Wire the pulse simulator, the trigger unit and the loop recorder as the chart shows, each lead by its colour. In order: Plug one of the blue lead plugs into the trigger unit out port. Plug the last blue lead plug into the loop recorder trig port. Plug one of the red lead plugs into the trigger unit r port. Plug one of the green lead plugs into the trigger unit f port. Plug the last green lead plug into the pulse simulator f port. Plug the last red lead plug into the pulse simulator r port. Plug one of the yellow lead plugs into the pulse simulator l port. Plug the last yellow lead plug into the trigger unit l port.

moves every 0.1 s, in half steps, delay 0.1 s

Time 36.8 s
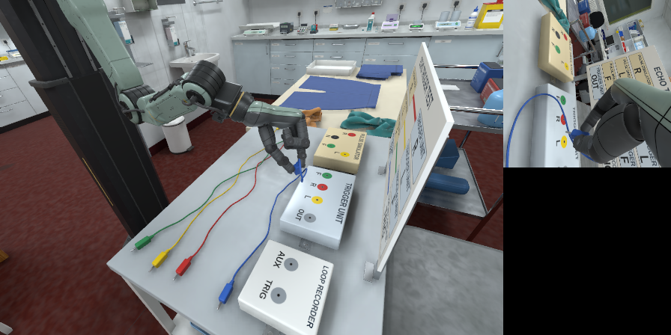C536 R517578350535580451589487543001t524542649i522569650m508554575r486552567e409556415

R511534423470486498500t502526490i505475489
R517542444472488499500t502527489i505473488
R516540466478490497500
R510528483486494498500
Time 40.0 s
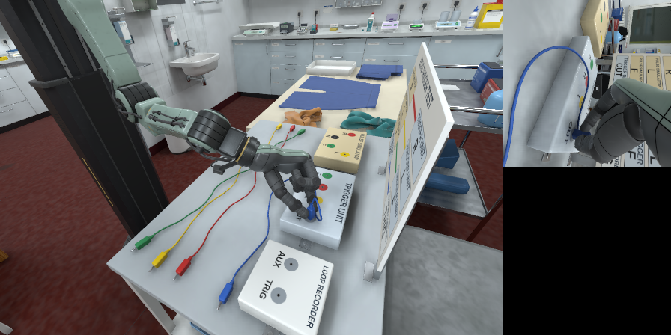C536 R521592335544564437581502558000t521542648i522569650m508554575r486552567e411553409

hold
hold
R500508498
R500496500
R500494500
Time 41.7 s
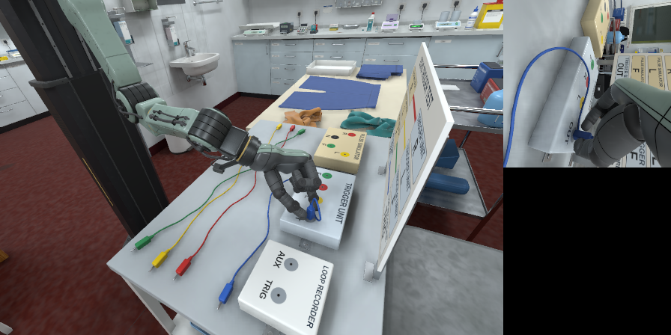C536 R521592335542566438581503558012t521534648i521577650m508553578r486551571e412553409

R493482509t499500500m500500508r500499506
R483460524r500499505
R466444534500502500500m500500503r501498505
R450438534500508500500m500500503
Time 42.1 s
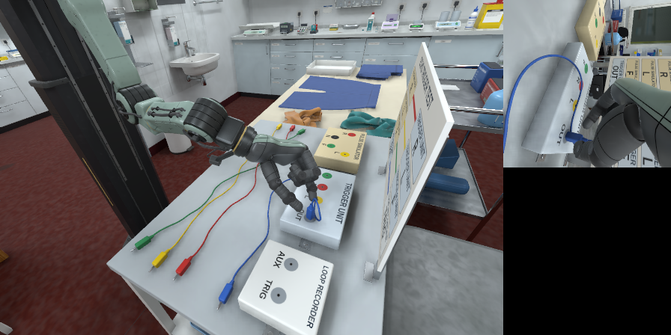C536 R517585339542566437582503558012t520534648i521578650m508552586r486549578e408556413

R431450518500518500500i499500500r500499502
R414472496500528500500m500500502
R412494475500534498500
R424506461498536498500
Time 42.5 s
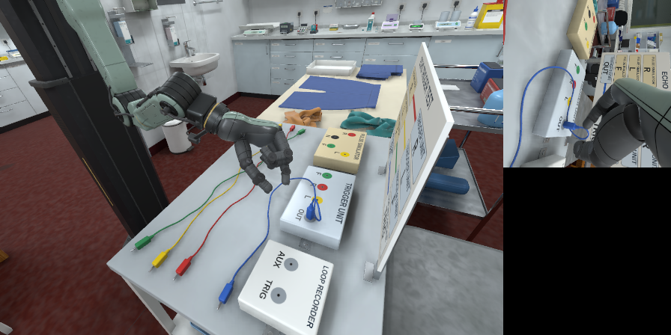C536 R499577339531565431591501542012t520534648i520578650m508552589r486548580e398561421

R442512449498536500500
R457516440500538500500
R470522432500538500500
R477526427498538500500
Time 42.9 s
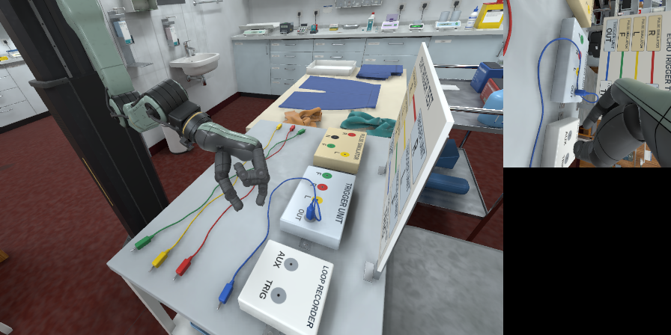C536 R488581326511565425599501516012t520534648i520578650m508552589r486548580e396562422

R477532423498536500500
R471542420498532498500
R468546432498522498500
R467548454498510500500
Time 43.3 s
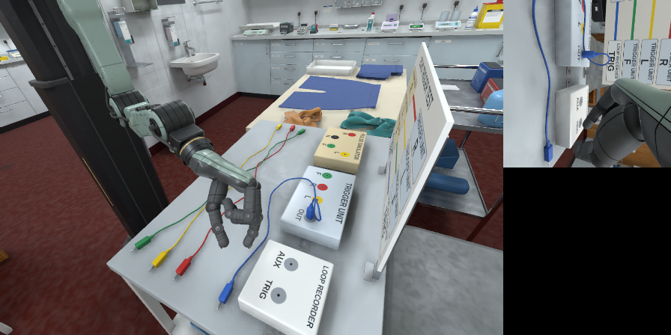C536 R482589310495565424600500493012t520534648i520578650m508552589r486548580e399560417

R475534473
hold
hold
R500504500
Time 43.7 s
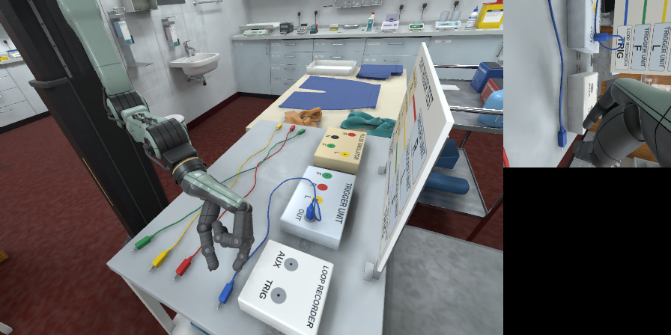C536 R478593306494564424600500492012t520534648i520578650m508552589r486548580e398560416

R499516492
R496530483
R496538479500498500500
R498540480
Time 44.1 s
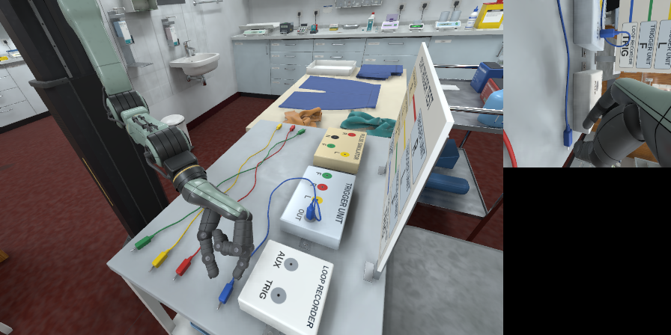C536 R478599303494564424600500492012t520534648i520578650m508552589r486548580e398559414

R498534484
R497526488500502500500
R497516496500512500500
R498506502500524502500
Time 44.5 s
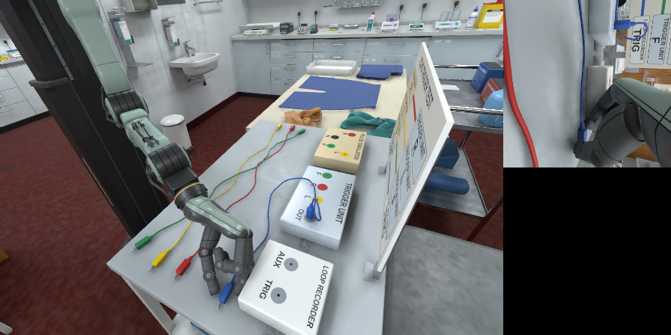C536 R477605300492564424599500489012t520534648i520578650m508552589r486548580e400558412

R497504506502532502500t500502500i500498500
R495504505502534500500t500505499i501493499m500500498r500501497
R496506503500536500500t500500501i500499500m500500501r501500500
R494506503500534502500t500498501m500500501r500500501
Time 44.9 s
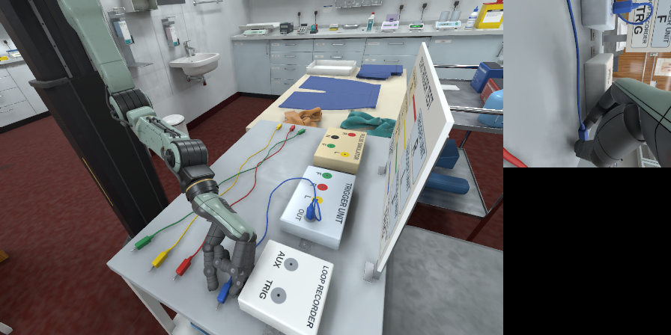C536 R476605301474564428594499465008t520537648i521577650m508552588r487549578e403558413

R496504503500522502500i500501500
R498504500
R498504498502504502500
hold
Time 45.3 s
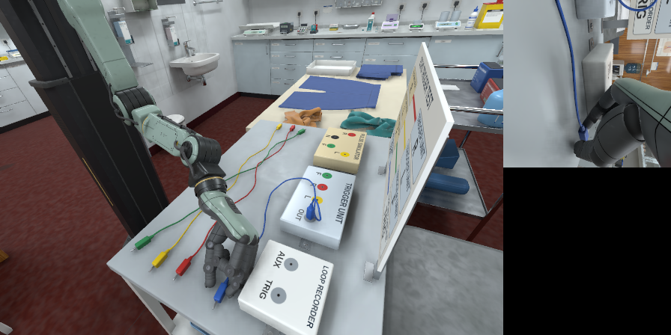C536 R475605302467564431590500456011t519535649i520578650m508552589r486549580e406557413

hold
Rt500503500i500498500
Rt500506500i500495500
Rt500507500i501494500
Rt500506500i501494500
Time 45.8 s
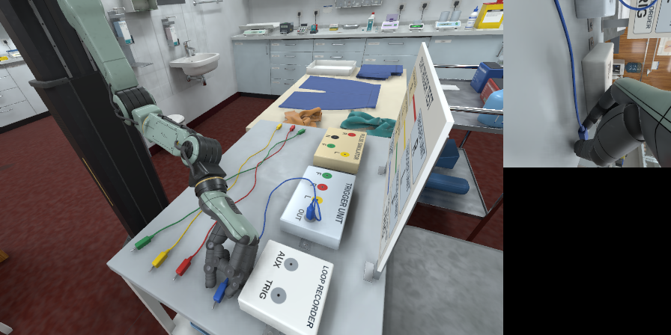C536 R475605302467564431590500456006t519539649i521576651m508552589r486549580e406557413

R498504502t500506500i501493500
Rt500505499i501492499
Ri501493498
Rt502515495i503483494m500500497r500500497
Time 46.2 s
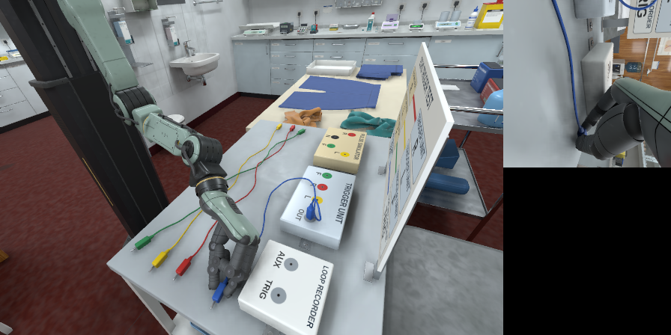C536 R475604302466564431590500456000t519543649i521573652m508552590r486549580e406557413

Rt503525490i505474489m500499496r500500496
Rt503528488i505471487m500500496
Ri505471487m500500496r500500497
Rm500500496r500500497
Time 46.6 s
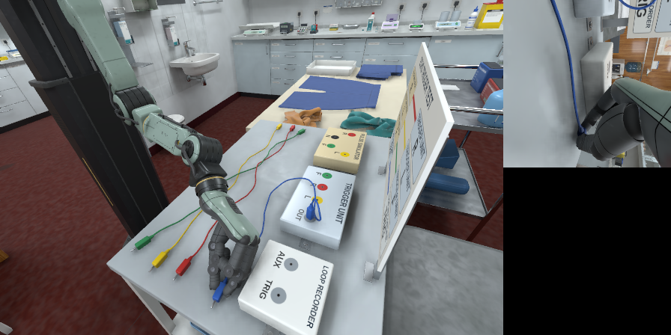C536 R475604301466564431590500456000t518546648i525571651m508552585r486549576e406557413

Rt506526489m500500496r500500497
Rm500500496r500501497
Rt508527489i505471488m500500496r500501497
hold
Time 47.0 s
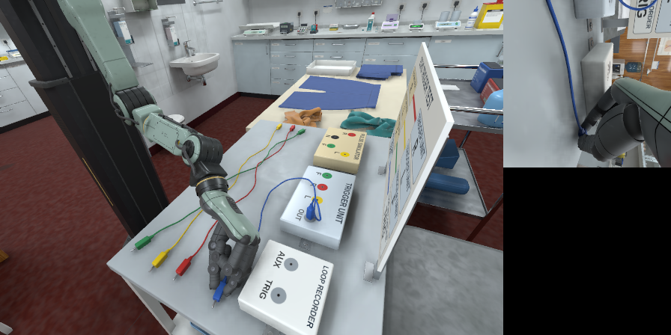C536 R475604302466564431590500456000t517545648i522571650m508552580r486549572e406557413

R496502500m500501497r500501497
R496482502505504495500
R494456501508508487500
R496436500511514479500t506525490i505474489m500501499r500502498
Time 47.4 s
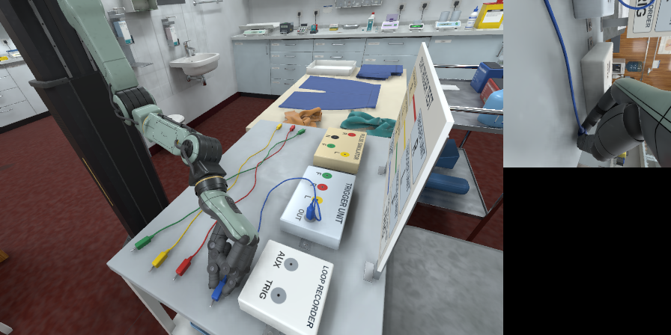C536 R475602302467567433589498454000t518545648i521571651m508553577r486550569e405557413

R496432500515518474500t506522492i504476491
R502442496515518472500t506525490i504474489r500501499
R507458493515518472500t506527489i503471487
R509470491515520472500t505525490i503473489
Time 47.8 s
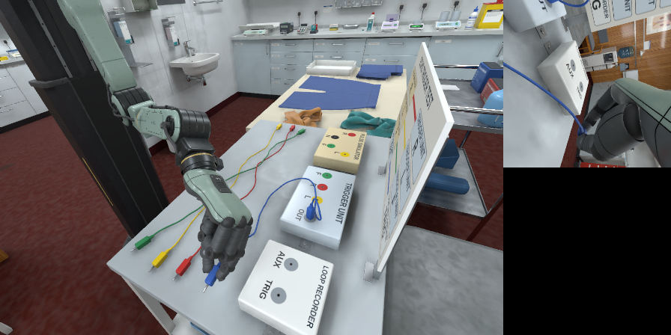C536 R475589302474579445581487443000t519545648i525571651m508554576r486552567e405556411

R509474489515520472500t505518494i500480493m500500499
R509478491515518472500t505512496i498486495
R511480491515518472500
R511484489515518472500t505513496
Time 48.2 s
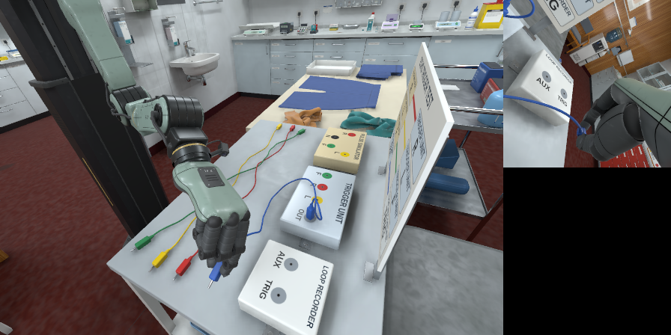C536 R477584301485589458568478430000t520544649i522571651m508554575r486552567e407554407

R511486489515518472500t503514496i502487496m500500501
R511488489516518470500
R511488489516518470500
R509490489515518472500
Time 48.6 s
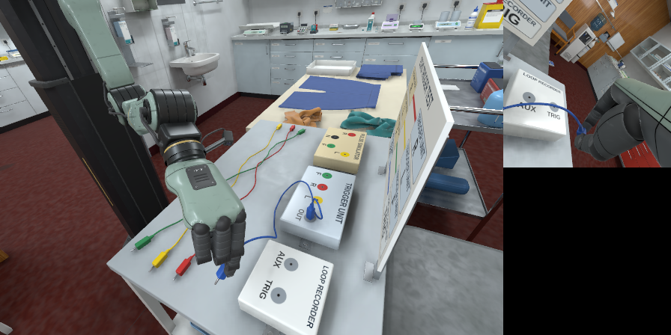C536 R480582299499595469554474420000t522544649i521571651m508554575r486552567e408553404

R511490489513518471500
R513492490513518471500
R511494489515518472500
R511494491516520470500
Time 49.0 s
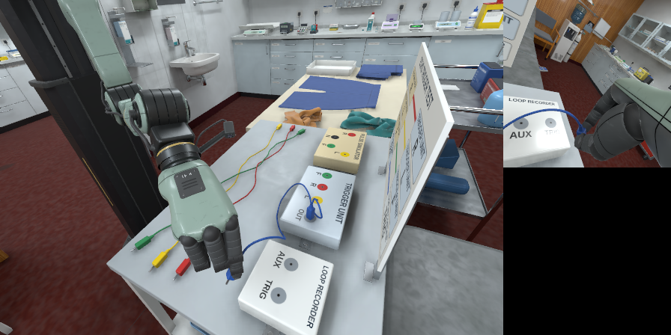C536 R484580297519596480534474409000t522544649i521571651m508554576r486552567e408551401

R511496491516520470500t500514495i502486495
R513498491515518472500
R515498490513518471500
R517502490513518471500
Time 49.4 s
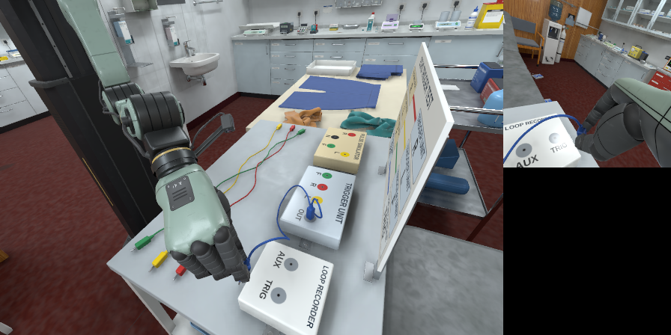C536 R487579295535593487517480404000t521544649i521571651m508554576r486552567e408550399

R519506492515518472500t502513496
R523516493515518472500
R527526491513518471500
R531534494511514477500t502515495i503484495
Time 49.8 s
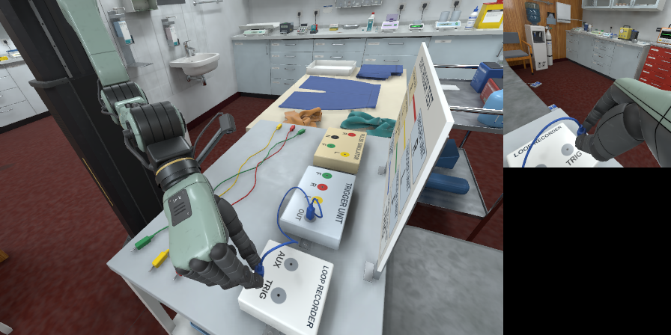C536 R493581293555583491498491400000t521544649i521571651m508554576r486552567e409549398

R529534497508510483500t502518494i503482494
R516520498505506491500t502520493i503479492
R504506500t503523492i504476491
Rt502522492i504477491
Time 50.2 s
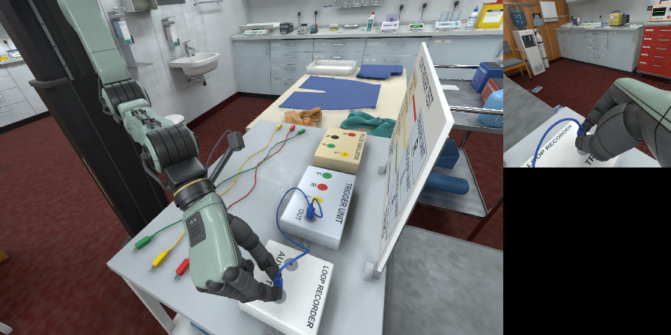C536 R499587292564577492490497400000t521544649i521571651m508554576r486552567e410548397

R500500502t501514496i502485495m500500499
Rt501513496i502486495
hold
hold
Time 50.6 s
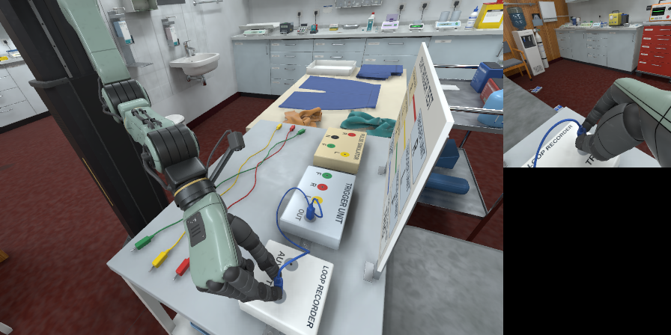C536 R499587293563577492490497401000t520544649i521571650m508554575r486552567e410548397

hold
R498502502502504498500
R498504504506508497500
R500508504
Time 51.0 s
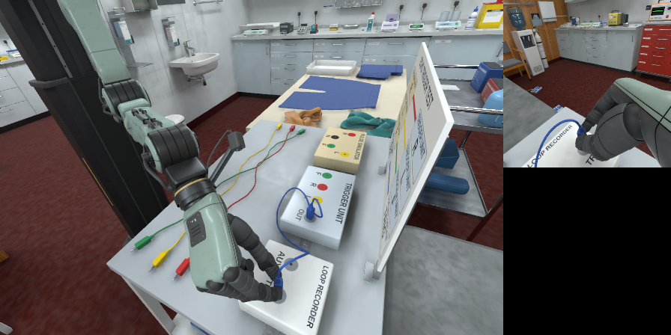C536 R498587293564576491488499401000t520544649i521571650m508554575r486552567e410548397

R502508502
R500510500
R500508500500502500500
R500506500
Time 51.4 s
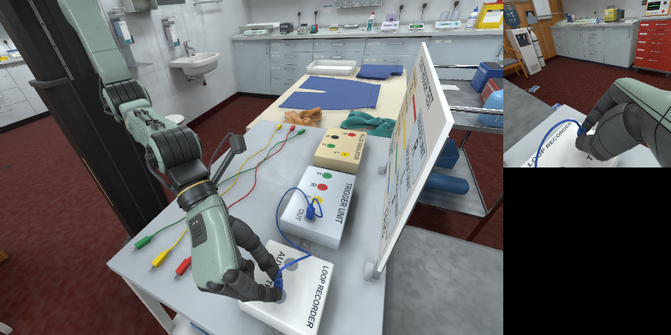C536 R498589293564576491487500401000t520544649i521571650m508554575r486552567e411548397

Rt502515495i503485495m500500501
Rt502518494i503482494
Rt502521493i503479493
Rt503525490i504475490
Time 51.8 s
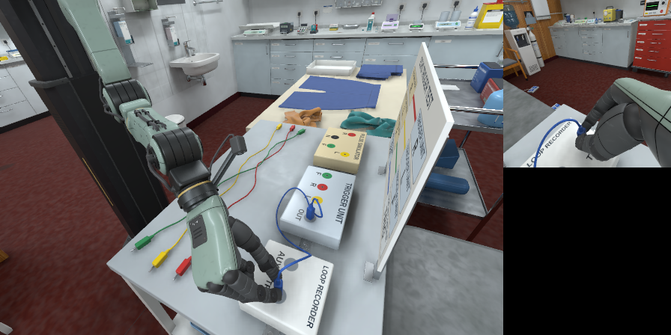C536 R499589293564576491486500401000t520544649i521571650m508554576r486552567e411548397

R500506500t503527489i505472489
R500510500t503528489i505471488
R500514500
R500518500i503471487
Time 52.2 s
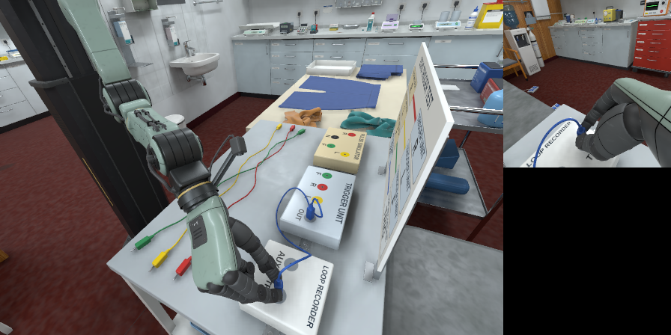C536 R498589293564576491486500401000t521545649i524571651m508554576r486552567e411548397

R500522500
R500522500
R500526502
R502530502
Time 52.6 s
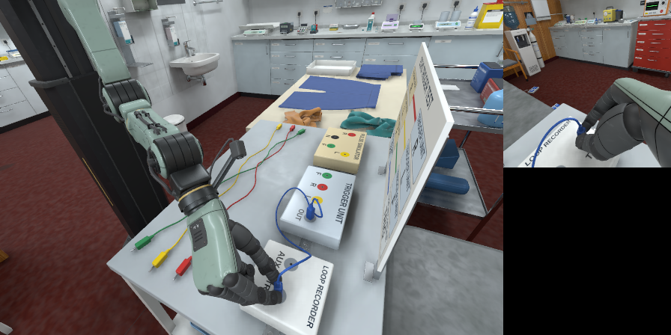C536 R498591293565575490486500401000t521545649i522571651m508554576r486552567e411548397

R502530502
hold
hold
R502506500
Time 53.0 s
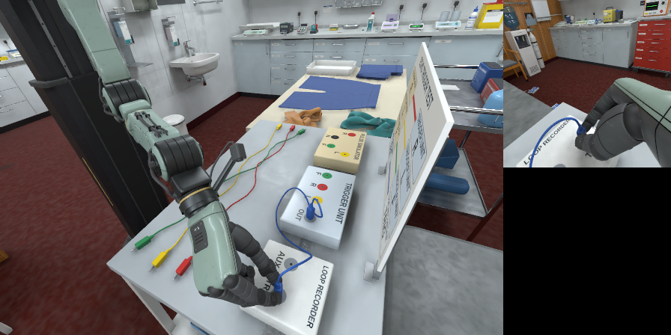C536 R498592293565575490486499401000t521544649i522571650m508554576r486552567e411548397

R502494500
R502492500
R500494500t503525490i504475490
Rt502518494i503482494m500500499
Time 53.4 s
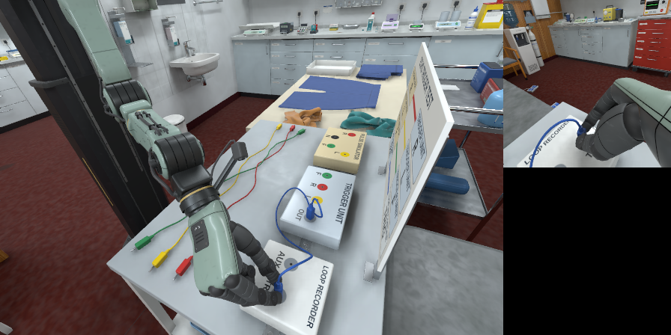C536 R499591293564576491486500401000t520544649i521571650m508554576r486552567e411548397

Rt503519493i504481493
Rt502515495i502484495
R500498500t501505498i500494498m500500501
R500502500t500499500i499500500m500500501
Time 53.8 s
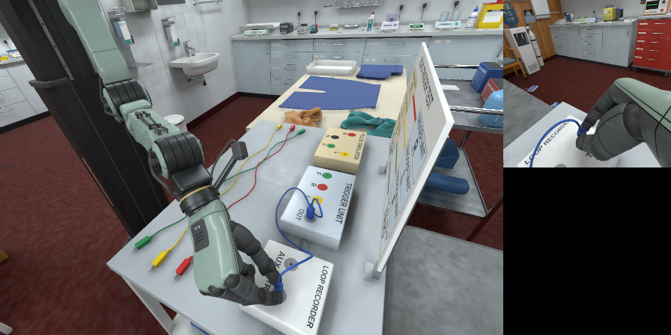C536 R499591293564576491486500401000t519544649i521571651m508554575r486552567e411548397

hold
Rt501500500i500501500
Rt501500500
Rt501498500i500503499
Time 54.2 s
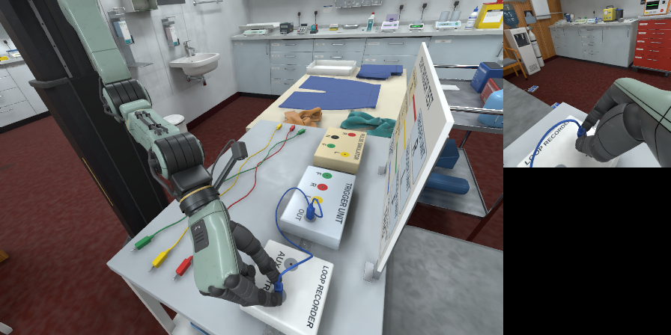C536 R499591293564576491486500401003t520542649i521573651m508554576r486552567e411548397

Rt500493500i499506499m500499503r500498504
Rt500491499i499507499m500498505r500497507
Rt500495500i500503500m500499509r500497508
R498496500m500501506r500499507
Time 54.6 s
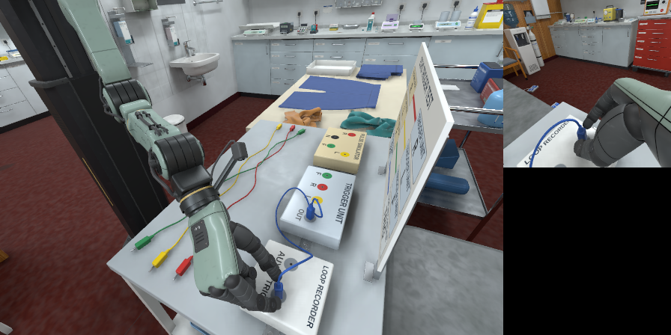C536 R499592293564576491486500401013t520534649i520580650m508552582r486549574e411548397

R486476502i500498500m500500503r500500505
R471454505500498502500m499500503r500500503
R461442509495494507500r500500502
R458444513492488517500m500500503
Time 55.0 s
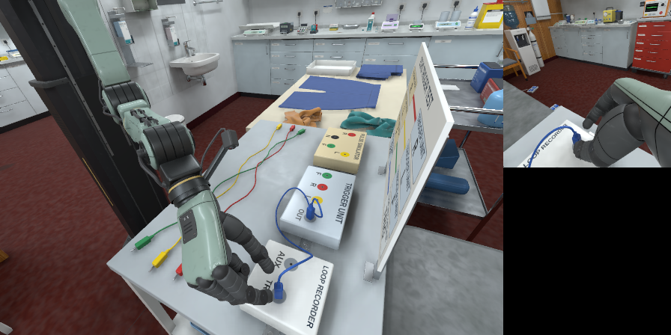C536 R493583294562578491488498401012t520534649i521578650m508552587r486549579e407550399

R466462514489484523500m500500503
R476482513487482527500
R482492514487482529500
R484494514487482529500
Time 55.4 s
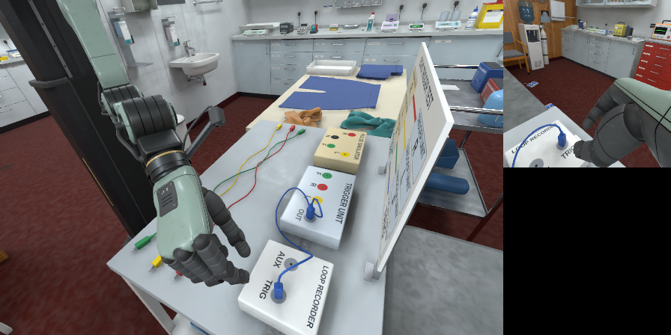C536 R486578297548587490502487401012t520534649i521578650m508552589r486549580e406552401

R484498514487482529500
R486500514485482528500
R488502515485482528500
R488506515487482529500
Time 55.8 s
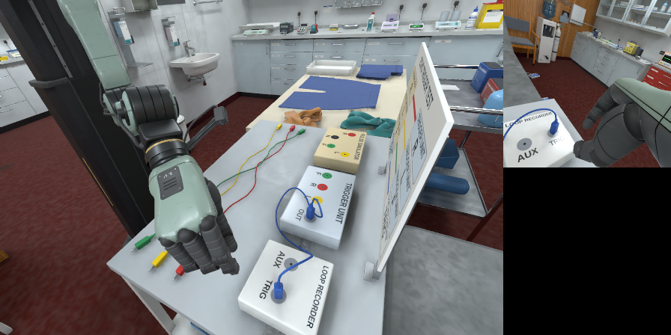C536 R482578300530594484519478404012t520534649i521578650m508552589r486549580e405553404

R488504513487482529500
R488504513487482529500
R488506515487482529500
R488506515487482529500
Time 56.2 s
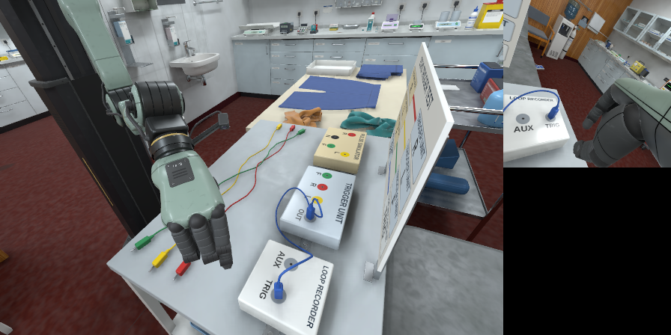C536 R479579303511597477537474411012t520534649i521578650m508552589r486549580e405554406

R488506515487482527500
R488508515487482527500
R488508515485482528500
R488508517485482528500
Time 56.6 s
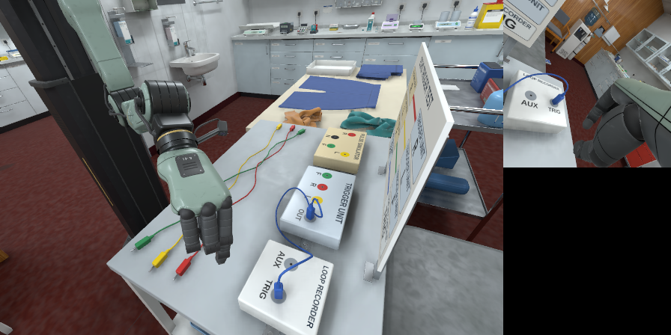C536 R475581305495594467554475420012t520534649i521578650m508552589r486549580e404556410

R488508517487482529500
R486508516487482529500
R486510516487482529500
R486510516487482527500
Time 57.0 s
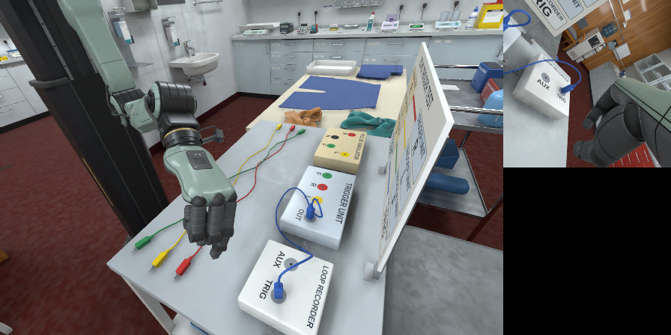C536 R472582309480587455570480431012t520534649i521578650m508552589r486549580e403558414

R484512516487482527500
R482514518485482528500
R482514518485482528500
R480516520487482529500
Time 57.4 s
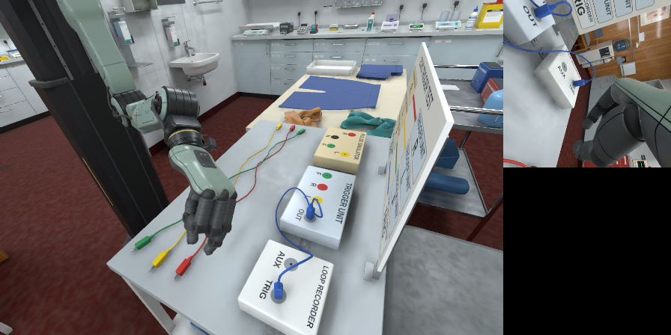C536 R467585312470576442582489444012t520534649i521578650m508552589r486549580e399561419

R475522523487482529500
R471528525487484525500
R467536526492490515500
R469538526
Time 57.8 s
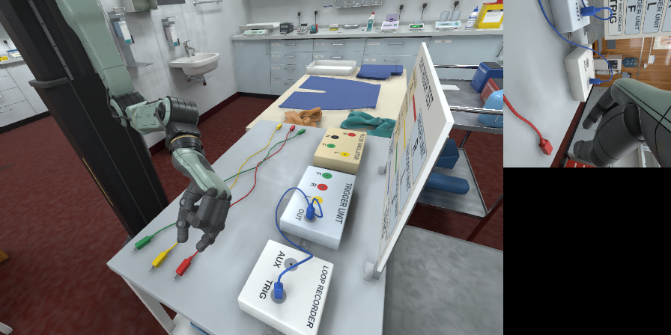C536 R461590317465565432589500454012t520534649i521578650m508552589r486549580e393564427

R480526516
hold
hold
hold
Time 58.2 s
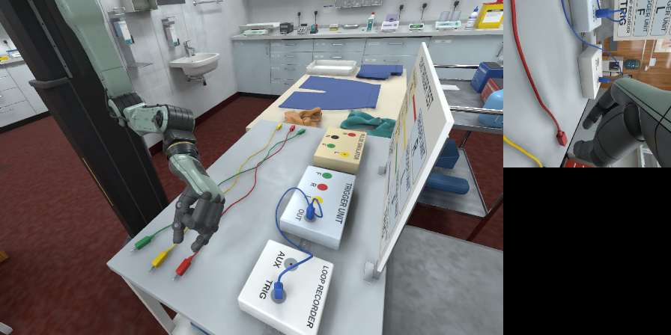C536 R458593319465565432589500454012t520534649i521578650m508552589r486549580e390564429

hold
R495514493
R491532487498500502500
R490540483
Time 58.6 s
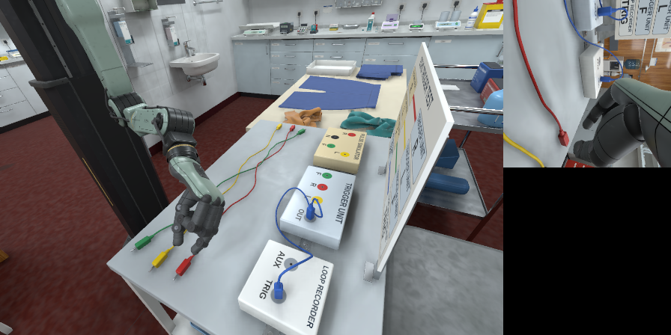C536 R457597317465564432589500454012t520534649i521578650m508552589r486549580e390564429

R490540483
R492534485
R493526489
R495514495
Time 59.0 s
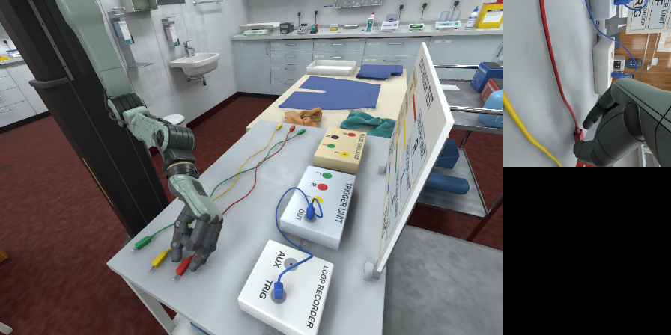C536 R456604314464564432589500454012t520534649i521578650m508552589r486549580e390564428

hold
R500502500
hold
R500502500t500503500i500499500
Rt500506499i500496500
hold
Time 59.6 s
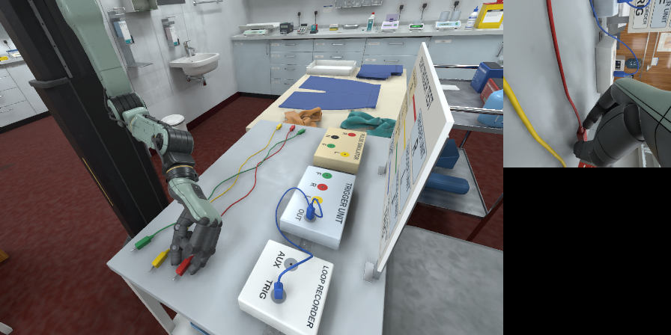C536 R455605314465564431589500454010t519536649i520578650m508552589r486549580e390564428

Rt500505500i501495500
Ri501494500
Rt500503501i501494500
Rt500504500i501493500
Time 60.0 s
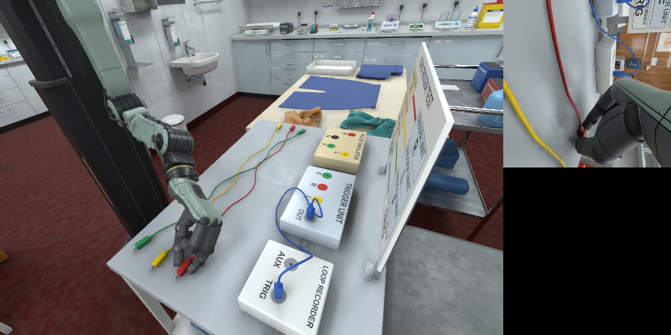C536 R456604314465564431589500454003t520541649i521574651m508552589r486549580e390564428

Rt500501499i501496499
Rt501510496i502487495m500500499r500500499
R498504500502502500500t502521492i504478491m500500496r500500496
Rt503528489i505472488
